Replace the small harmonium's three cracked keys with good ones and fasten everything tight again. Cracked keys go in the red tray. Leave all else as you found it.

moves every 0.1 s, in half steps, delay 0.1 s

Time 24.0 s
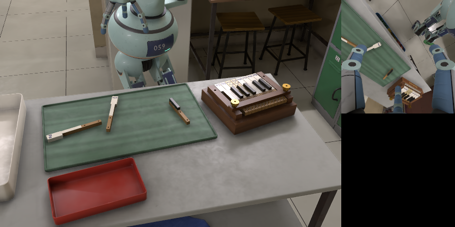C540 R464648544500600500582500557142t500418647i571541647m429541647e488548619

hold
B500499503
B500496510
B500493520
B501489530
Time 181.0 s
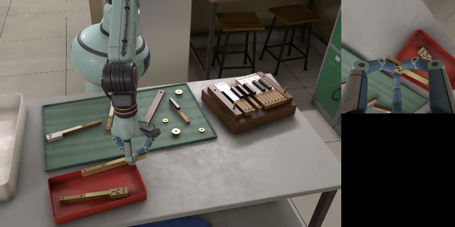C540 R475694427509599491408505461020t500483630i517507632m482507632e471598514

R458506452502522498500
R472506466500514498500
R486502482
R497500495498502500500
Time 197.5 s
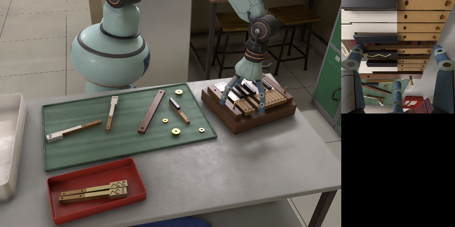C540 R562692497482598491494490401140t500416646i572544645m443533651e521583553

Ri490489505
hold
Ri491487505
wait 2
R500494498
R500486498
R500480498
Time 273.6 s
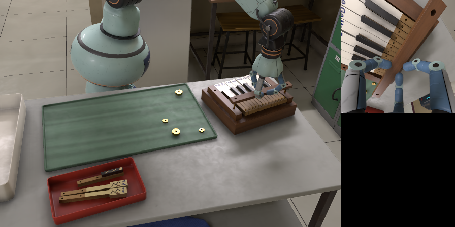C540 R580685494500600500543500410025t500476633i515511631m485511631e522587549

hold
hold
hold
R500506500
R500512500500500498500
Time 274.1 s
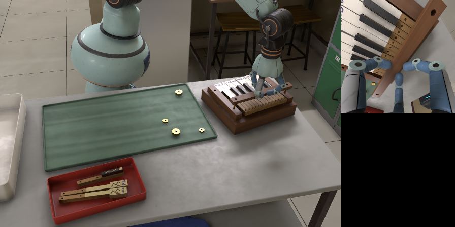C540 R580686493500600499543499410025t500476633i515511631m485511631e522587550

hold
R500502500
hold
hold
R500512500
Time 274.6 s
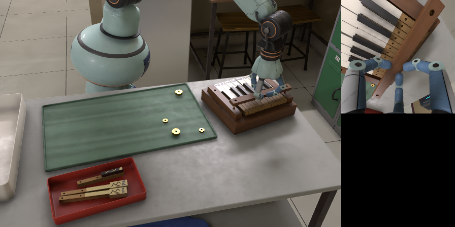C540 R580687493501600499543499410025t500476633i515511631m486511631e522588549

R500522502
R500524502
R500520500
R500512500
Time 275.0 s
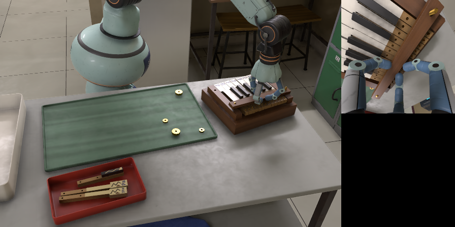C540 R580692494501600499543499410025t500476633i515511631m486511631e523590549

hold
hold
Rt500504498i499497499m501496499
Rt500502498i503499500m497499500
Rt500499500i507501502m493501502
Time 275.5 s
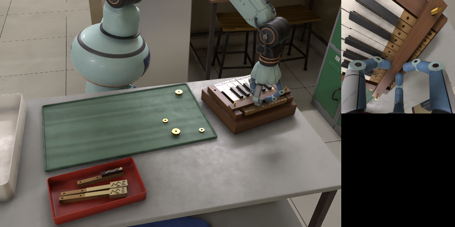C540 R580692494501600499543499410025t500476632i515511631m486511631e523590549

Rt500498500i508502502m491502502
Ri508502502m492502502
Rt500498500m494502501
Rt500499500i502501500m498501500
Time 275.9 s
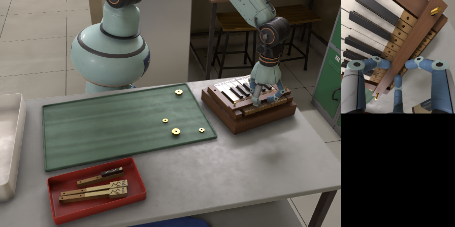C540 R580692494501600499543499410037t500474632i523513633m477513633e523590549

Ri499500500
Ri499500500m501500500
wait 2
R500488500500506500500
R498476500500510500500
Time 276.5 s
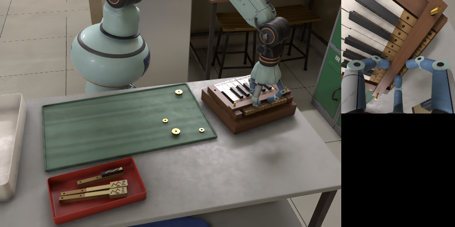C540 R580691494501600499542499409038t500473633i523513633m477514633e523589549

R486470500500514500500
R470470498500518500500
R448474497500520500500
R428482496502522500500
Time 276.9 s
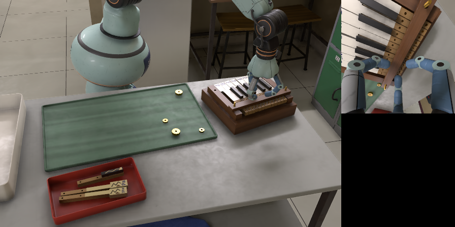C540 R573685493501600499530498405038t500473633i523513633m477514633e519583550

R410488494502524500500
R404492493500526502500
R402498493500528502500
R404504493502526502500
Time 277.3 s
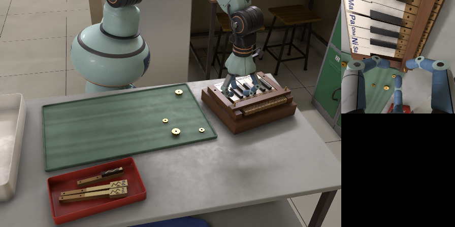C540 R555683492501600499513499401038t500473633i523513633m477514633e511575552

R406514493502526502500
R408526493500526500500
R410534492500526500500
R412540492502528502500
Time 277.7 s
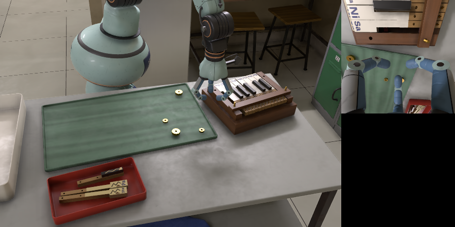C540 R532688490501600499490500401038t500473633i523513633m477514633e501569550

R412544494502528502500
R414544494500526502500
R424538494500522502500
R434532495500520502500
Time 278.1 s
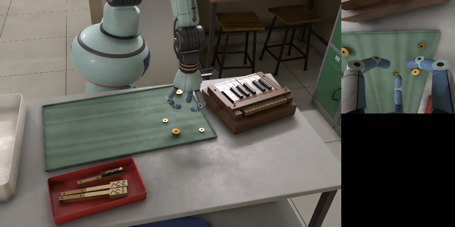C540 R513698489500600500470500404038t500473633i523513633m477514633e496570545

R450526495500516500500
R464518497500510500500
R482508500
R496502499500502502500
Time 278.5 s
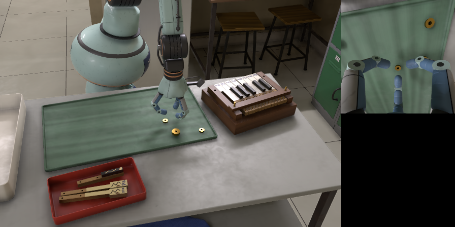C540 R505702488500600500463500407038t500473633i523513633m477514633e494571542

R500500500
R500500500500500500500
hold
hold
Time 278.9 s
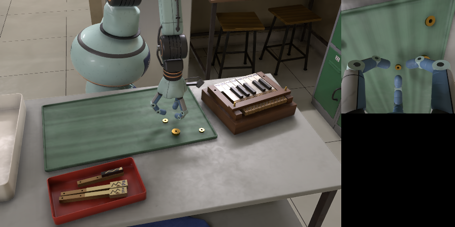C540 R505702488500600500462500407038t500473633i523513633m477514633e493571542

hold
R486514498500492500500t500505500i495497500m504497500
R472530496500484500500
R473534494500486500500m504497500
R482528496500490500500t500501500i499500500m501500500
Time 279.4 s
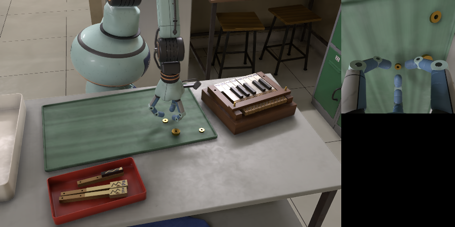C540 R502705488500600500468500405031t500477633i520512633m479512633e493572539

R492522499t500501499i497498498m503498498
R498516500t500502500i499499500m502499500
Rt500501499i496497498m504498498
Rt500499501i500500501m499500501
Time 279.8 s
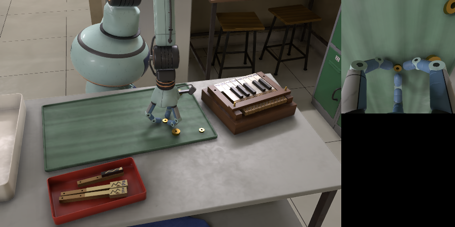C540 R500710487500600500472500404025t500479632i517510632m482510632e492575536

Rt500501501m500500501
hold
Rt500505500i496498500m504498500
Rt500505500
Rt500505500i495497500m504498500
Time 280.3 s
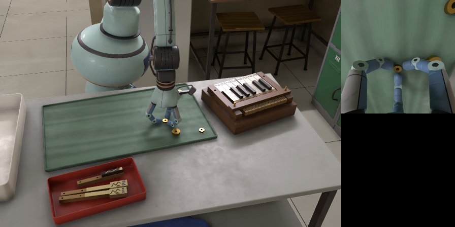C540 R500710487500600500472500404020t500482633i515509633m484509633e492575536

Rt500504500i496497500m504498500
Rt500504500i496497500m504498500
R500502500t500500499i499499499m501499499
R500502500t500502498i496498497m503498497
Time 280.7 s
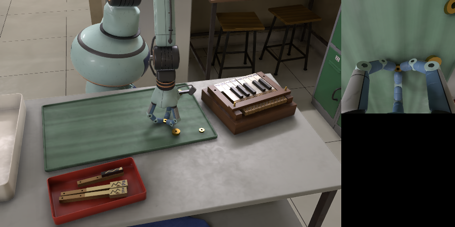C540 R500710487500600500472500404012t500486633i512507633m487508633e492575536

Rt500503497i495498496m504497496
Rt500503498m504498497
Ri496498497
hold
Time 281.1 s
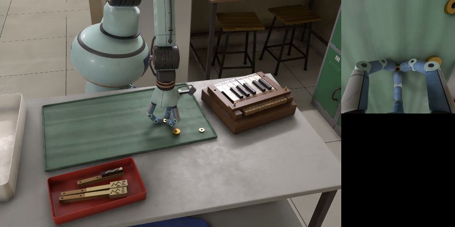C540 R500710487500600500472500404012t500486632i511506632m487507632e492575536

hold
R500494500500498500500
R500484500500496500500
R504472501500492500500
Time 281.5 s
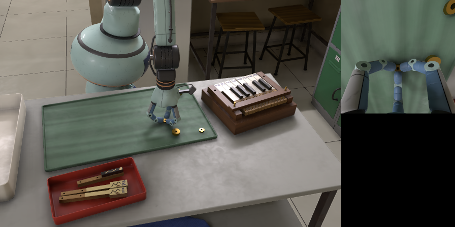C540 R500708487500600500473500404012t500486632i511506632m488507632e492574537

R512462502500488500500
R531458506500486500500
R555458510500486500500
R575462514500484500500
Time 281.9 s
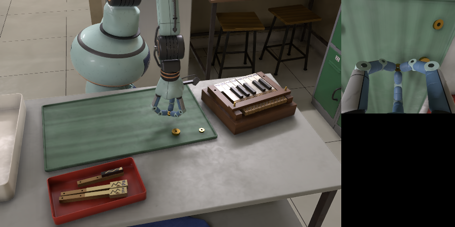C540 R505701488500600500482500402012t500486632i511506632m488507632e493571541

R586466518500482500500
R592466519500482500500
R592466519500484500500
R592466519500484498500
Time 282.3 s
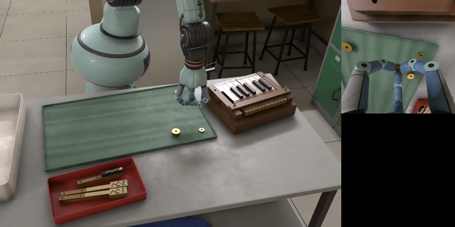C540 R526692492499600500496500400012t500486632i511506632m488507632e500568550

R593466517500482498500
R593468517502482500500
R594474519502482500500
R596484519500484498500
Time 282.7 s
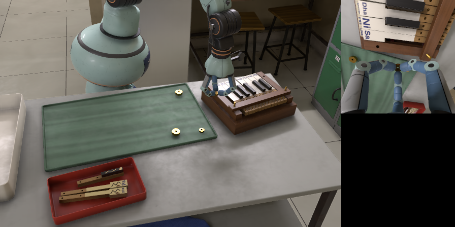C540 R547685496499600500510500401012t500486632i511506632m488507632e507570554

R594492519500484498500
R597494517500482498500
R597496517500482500500
R598496520500484500500
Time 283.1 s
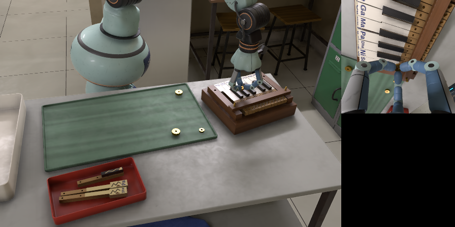C540 R569683500499600500523500403012t500486632i511506632m488507632e516577555

R598498520500484498500
R599498518500482498500
R597496517500482498500
R587496516500484498500
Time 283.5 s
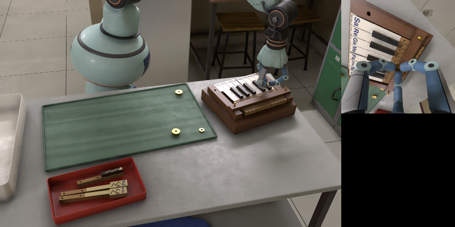C540 R588683504499600500534500406012t500486632i511506632m488507632e524585555

R574498516500488498500
R557502512500490498500
R538502505500492500500
R518502502
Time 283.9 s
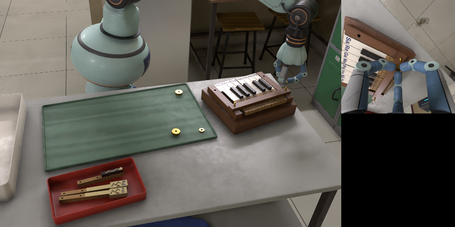C540 R603683507499600501543501410012t500486632i511506632m488507632e533599554

hold
R500500500498500498500
hold
hold
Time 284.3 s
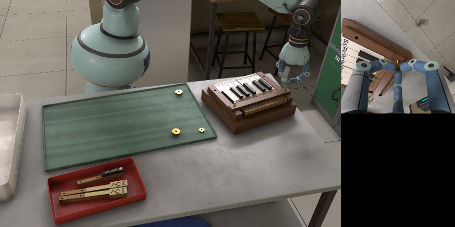C540 R604683507500600500543500410012t500486632i511506632m488507632e533600555

hold
hold
R498510498
R498518498
R500520498
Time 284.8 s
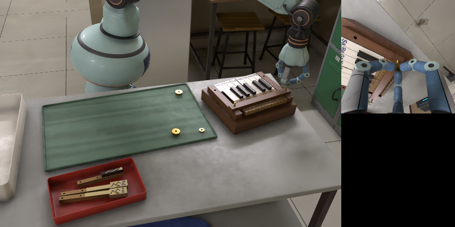C540 R604685507500600500543500410012t500486632i511506632m488507632e534600554

R500516500
R500508500
hold
hold
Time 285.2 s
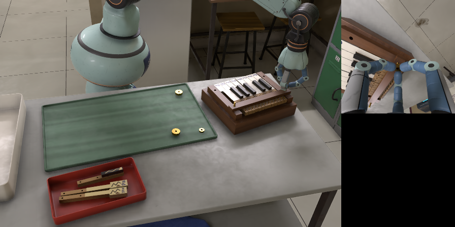C540 R604687507500600500543500410012t500486632i511506632m488507632e534601554

R500506500
R500512500
R500514500i497497498m503497498
R500512500
hold
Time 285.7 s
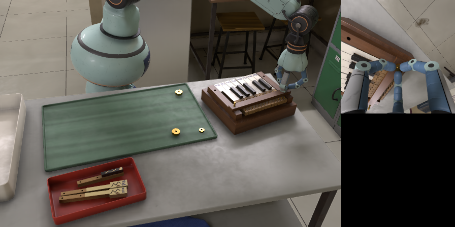C540 R604689507500600500543500410011t500486632i511506632m488507632e534602554

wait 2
R500500500t500501499i499499499m501499499
Rt500501500i499500500m501500500
Rt500498500i502501500m498501500
Rt500495500i504502500m496502500
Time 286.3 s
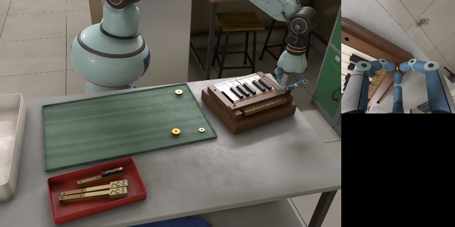C540 R604690507500600500543500410012t500485633i511506632m488507632e534602554

Ri506503500m495503500
Rt500496500i505503500
hold
Rm499501501
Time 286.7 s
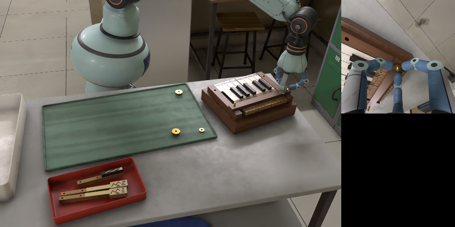C540 R604690507500600500543500410022t500480632i516509632m483509632e534602554

Ri501501501
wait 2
R500488500500492500500t500494500i505503500m495503500
R498476500500484500500
R494470497500480500500
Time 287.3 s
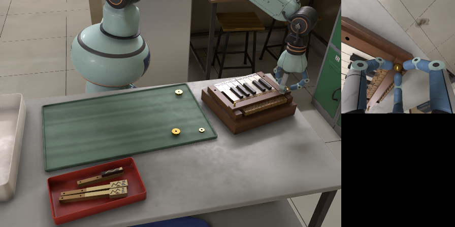C540 R604689507500600500546500411027t500478632i519511633m482511633e534602554

R484472496500476500500
R465482489500474500500
R446492482500472502500
R429498476500468502500
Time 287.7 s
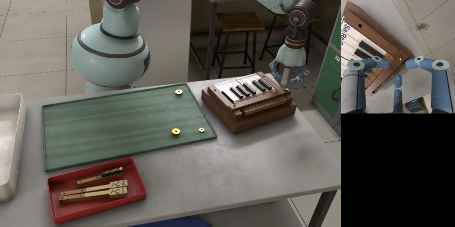C540 R598683505501600500563499422036t500473632i522513633m478513633e530593554

R419500473502466500500
R415500474502466500500
R419500475500466500500
R419500473500464502500
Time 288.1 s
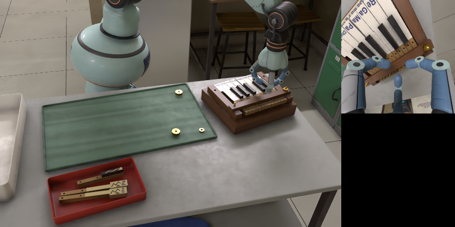C540 R580683499501600500581500441036t500473632i523513633m477513633e521583553

R419500473500464502500
R417500472500464500500
R417500472500464500500
R417500474500464502500
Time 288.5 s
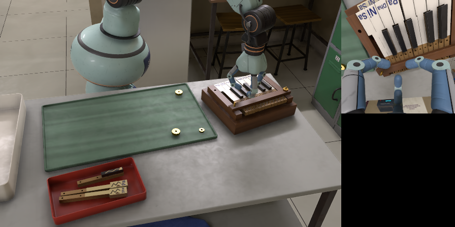C540 R562683493501600500594499465036t500473632i523513633m477513633e512576551

R417504474500464502500
R421510473500466502500
R421516473500466502500
R423522473500464500500
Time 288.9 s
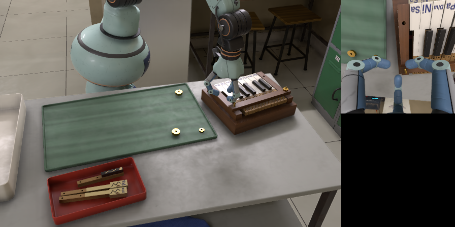C540 R546684488500600500599500488036t500473632i523513633m477513633e507573549

R425528476498464500500
R423532475498464502500
R423532475500464502500
R423532475500464502500
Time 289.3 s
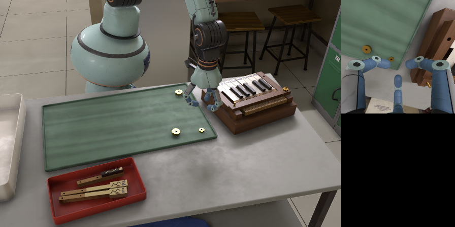C540 R529690483500600500599500516036t500473632i523513633m477513633e501572545

R425530474500466500500
R427530476500466500500
R434528479500470502500
R446522482500476502500
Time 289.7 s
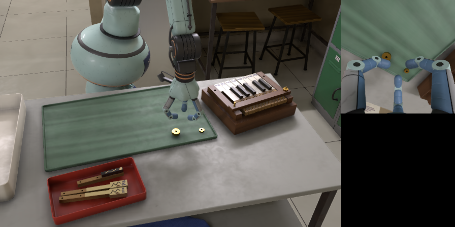C540 R510698477500600500590499544036t500473632i523513633m477513633e494575537

R461514487498482500500
R480508495498490500500
hold
R500500500
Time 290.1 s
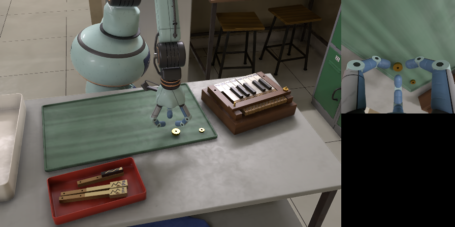C540 R503701475501600500584500554036t500473632i523513633m477513633e491576535

hold
hold
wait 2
R513512494
R524522487
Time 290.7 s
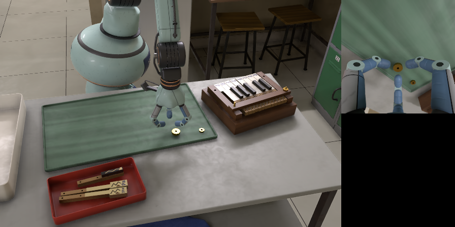C540 R504702474500600500584500554036t500473632i523513633m477513633e492577535

R524528487
R517528490
R511524493500500500500
R502518498
